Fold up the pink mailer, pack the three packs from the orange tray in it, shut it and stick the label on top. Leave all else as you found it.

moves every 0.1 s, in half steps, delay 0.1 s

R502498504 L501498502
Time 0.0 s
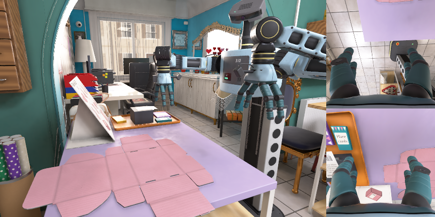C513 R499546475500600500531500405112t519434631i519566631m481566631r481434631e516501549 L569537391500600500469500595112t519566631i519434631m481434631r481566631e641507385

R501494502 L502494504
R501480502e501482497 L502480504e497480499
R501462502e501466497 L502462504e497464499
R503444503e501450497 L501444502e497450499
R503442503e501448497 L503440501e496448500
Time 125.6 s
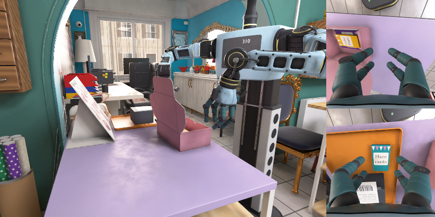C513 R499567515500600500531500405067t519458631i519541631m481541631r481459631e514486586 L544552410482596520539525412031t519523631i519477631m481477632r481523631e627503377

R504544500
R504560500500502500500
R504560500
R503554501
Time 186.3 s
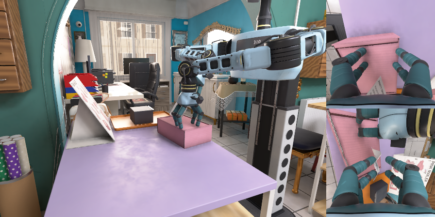C513 R524538465445574460434433466019t519482632i519518631m481518631r481482631e522487555 L523563439499600500409499458061t518539631i519462631m481462631r481537631e588496400

Lt500493499i500512498m500511499r500490499
R502500499t500499500 L503506497499500498500t500494500i500510499
Lt500501500i500496500m500496500r500502500
Rt500499499 Lr500504501
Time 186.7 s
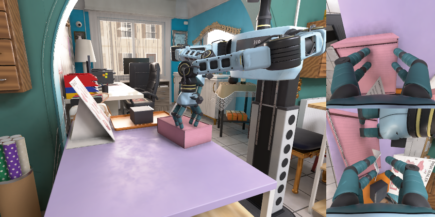C513 R524538464445574460434433466020t519482632i519518631m481518631r481483631e522487555 L523563439499600500409499459052t518536631i519468631m481468630r481534630e588495400

Lt500504501r500506501
Rr500499500 Lr500506501
Rt499500500 Lt500501500
Lr500506501
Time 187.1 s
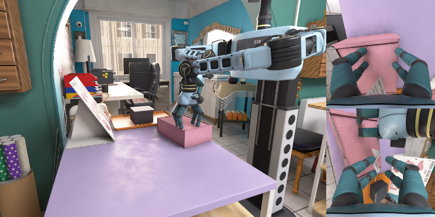C513 R524538465445574460434433466020t519481631i519518631m481518631r481482631e522487555 L523563439499600500409499459060t518538631i519462631m481462631r481536630e589495400

R499502498500500504500
R497502499496500512500t500501500
R497504499494500518500 Lr500507501
R496504500494500522500
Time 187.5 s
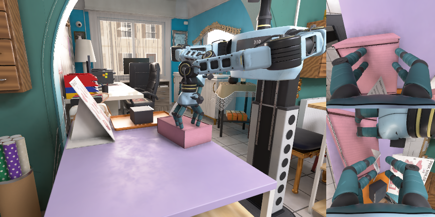C513 R524538464441570459438429467020t518482631i519518631m481518631r481482631e522487554 L523563439499600500409499459060t518538631i519462631m481462631r481536631e589495400

R497506499494500522500 Lr500508501
R497506499494500518500
R501512502496500512500
R503522503 Lr500508501
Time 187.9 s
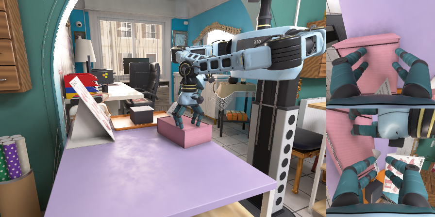C513 R523539464434562457446422470019t518482631i519518631m481518631r481482631e522489553 L523563439499600500409499459060t518539631i519462631m481462631r481537631e589495400

R509536505e501514493 Lr500509501
R511548506
R514554507 Lr500509501
R514554507501500497500
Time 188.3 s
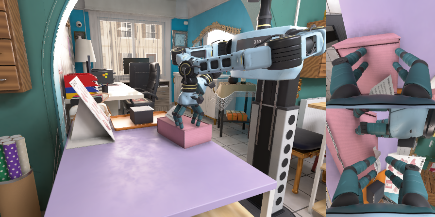C513 R525548465434561457447421470019t518482631i519518631m481518631r481482631e523493552 L523563439499600500409499459060t518539631i519462631m481462631r481538631e589495400

R511548506501500493500
R509544505504500488500r500501500
R506540504505500485500t500499500
R506534504506500482500e502504504
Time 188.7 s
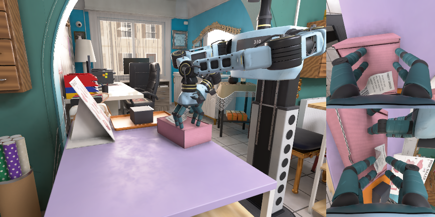C513 R526555466437565458443424469020t518482631i519518631m481518631r481482631e523497552 L523563439499600500409499459060t518539631i519462631m481462631r481538631e589495400

R505524502505500485500e501500502
Re500496500 Li500499500
hold
hold
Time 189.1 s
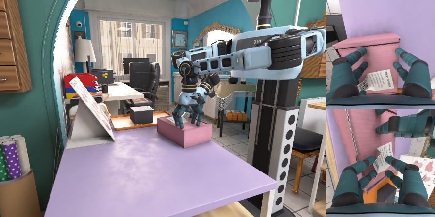C513 R527558467441570459438429467020t518481631i519518631m481518631r481483631e523497552 L523563439499600500409499459060t518539631i519462631m481462631r481538631e589495400

Rr500499500
R500500500t500501500
R500500500500502500500 Lt500493500i500507500m500507500r500497501
R499502498499506503500 Lt500488500i500512500m500512500r500489500
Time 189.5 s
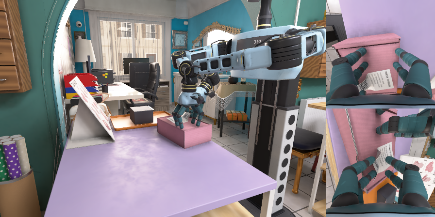C513 R527558467441570460438429467020t518482631i519518631m481518631r481482631e523496552 L523563439499600500409499459059t518538631i519463631m481463631r481537631e589495400

R500502496498512505500 L501504497t500488500i500512500m500512500r500488500
R502502495499518507500 L502502499t500488500i500512500m500512500r500488500
R504500494499520509500 L504498498t500488500i500512500m500512500r500488499
R504500494499518509500 L502490499t500488500i500512500m500512500r500487499
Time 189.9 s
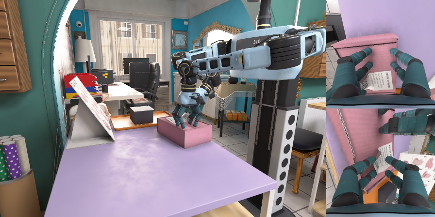C513 R526558466436568464438427473019t518482631i519518631m481518631r481482631e524499548 L523563438499600500409499458031t518524631i519477631m481477631r481529632e588495400

R505500496499516507500t501500501 L499480498t500489500i500511500m500511500r500487499
R503500497498510505500 L493472499t500495500i500505500m500505500r500488500
L489470500t500496500i500505500m500504500r500495500
L480476510501496497500r500495500
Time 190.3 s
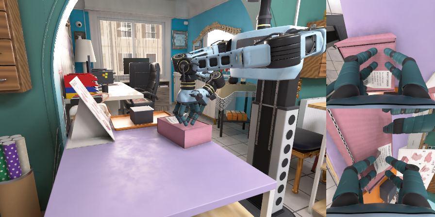C513 R526558465431565468438424478020t519482632i519518631m481518631r481482631e525501544 L522559438500600500409500458012t518514631i519486631m481486631r481516631e588494400

L474484522503494497500t500497499i500504499m500503499r500498499
Rt499500499r500500501 L464490539504490494500t500493498i500509497m500509497r500491497
L458494550503486492500t500499500i500500499m500501500r500498500
Rt499499499 L458496556503486492500i500498501m500499501
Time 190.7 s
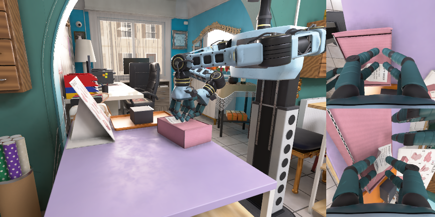C513 R526558465431565468438424478019t519482631i519518631m481518631r481482632e525501544 L516557443503600502411504454001t518509630i519492630m481492629r481510630e582493408

L463496557502488495500t500503501
L471498551
L481500543
Rr500500499 L488504538
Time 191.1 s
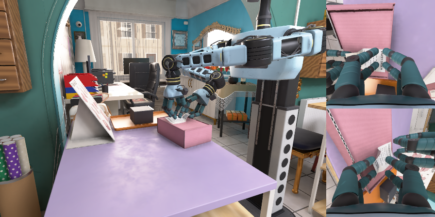C513 R526558465431565468438424478020t518481631i519518631m481518631r481482632e525501544 L510557452506600503414507449008t518512631i519488631m481489631r481512631e577494420

L492506534
L495506530
L497504525
Rt500501500 L498502516
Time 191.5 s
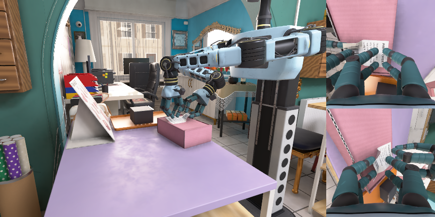C513 R526558465431565468438424478020t518481631i519518631m481518631r481482631e525501544 L508558457506600503414507449008t518512631i519488631m481488631r481512631e576494425

L501500508
hold
hold
hold
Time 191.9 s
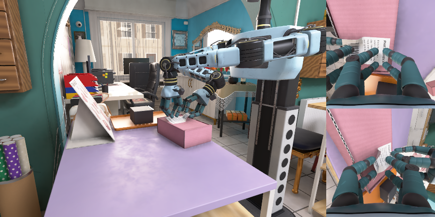C513 R526558465431565468438424478019t518482631i519518631m481518631r481482631e525501544 L508558458506600503414506449008t518512631i519488631m481488631r481512631e575494426

Rt500500501 L503502501
L503508501e497498508
L503516503
L504522500
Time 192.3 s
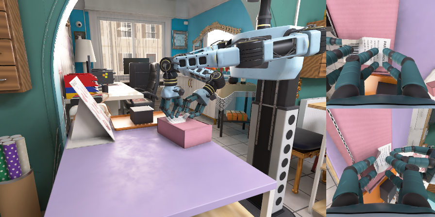C513 R526558465431565468438424478020t518482632i519518631m481518631r481482631e525501544 L508559458506600503414506449008t518512631i519488631m481488631r481512631e575494427

L504522500
L504520500
L504518498
Rt500498500 Lr500502501
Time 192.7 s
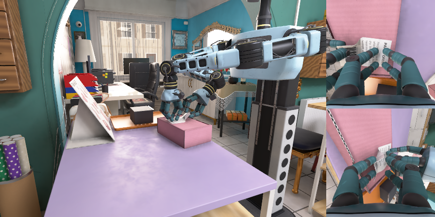C513 R526558465431565468438424478018t519484631i519518631m481518631r481480631e525501544 L508562458505600503414506449007t518511631i519488631m481488631r481510630e575496428

L504508498r500503502
L504496498
L507486495r500504502
Rt500499499 L515484483t501502501r500504502
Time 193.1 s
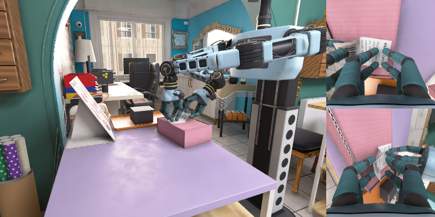C513 R526558465431565468438424478020t519482631i519518631m481518631r481481631e525501544 L508562458505600503414506449008t518512631i519488631m481488631r481511631e575496427

L522488476t500501500r500502501
L522500476r500499500
L515508485
L508516494
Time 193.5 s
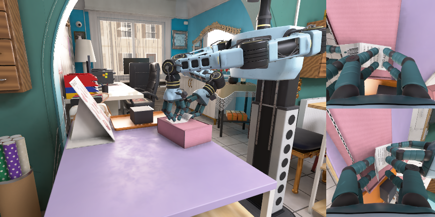C513 R526558465431565468438424478021t519481630i519518631m481518631r481481631e525501544 L511562454505600503414506449008t518513631i519488631m481488631r481512632e577496421

Rt500501501 L506518498
L504514498
Lr500501500
L506512500501500497500t500500501
